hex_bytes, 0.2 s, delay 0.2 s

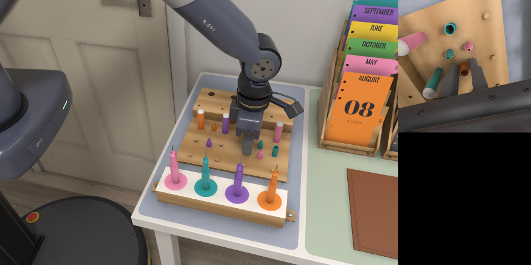R 104 519 508, 0 100 0, -26 0 -97, 22. Base. Camera 537, -1 69 73, 100 2 0

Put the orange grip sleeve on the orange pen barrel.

8018008007FD7F0800E6A800800800
